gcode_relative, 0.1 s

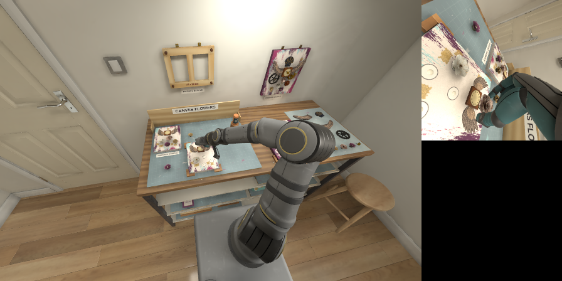R 505 102 899, 41 -17 -90, 41 91 1, 22, tips 13 15 105, 13 63 106, 5 36 61. Base. Camera 17 145 1493, 65 -11 -75, -17 -99 0

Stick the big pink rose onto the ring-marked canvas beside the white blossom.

G91 G1 X-5.7 Y0.5 Z-5.3 A0.0 B-0.2 C0.1 S20.1
